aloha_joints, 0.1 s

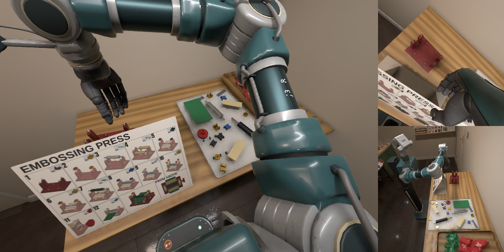R joints 110 20 -86 99 104 -95 79, 430 65 1116, -50 0 -87, 87 2 -50, 36, tips 15 21 124, 21 72 126, 4 73 125, -12 73 122, -28 75 109. Torso joints 675. Base. Head -23 52. Camera 123 -31 1389, 57 -24 -79, -39 -92 0
[1.926, 0.341, -1.505, 1.720, 1.812, -1.665, 1.385, 0.38, 0.015, 0.021, 0.124, 0.021, 0.072, 0.126, 0.004, 0.073, 0.125, -0.012, 0.073, 0.122, -0.028, 0.075, 0.109, 0.675, 0.000, 0.000, 0.000, -0.399, 0.906]

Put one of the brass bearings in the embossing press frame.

[1.919, 0.342, -1.514, 1.741, 1.799, -1.660, 1.400, 0.36, 0.015, 0.022, 0.124, 0.021, 0.071, 0.126, 0.004, 0.072, 0.125, -0.012, 0.072, 0.122, -0.028, 0.074, 0.109, 0.675, 0.000, 0.000, 0.000, -0.399, 0.906]
